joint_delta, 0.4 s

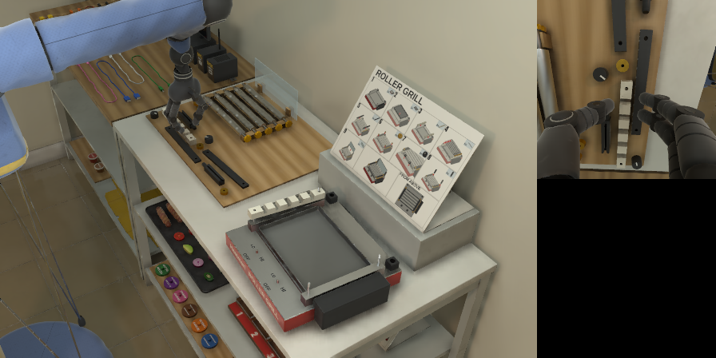R joints 96 12 -124 94 -57 4 -2, 742 29 961, -1 1 -100, -99 12 1, 39, tips 0 -31 176, 15 30 178, -15 30 178. Torso joints 907. Base. Camera -150 -1535 2160, 48 61 -63, 78 -62 0

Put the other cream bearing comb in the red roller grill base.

R470450504442496501502489t500508498i500492498m500493498 B500500500
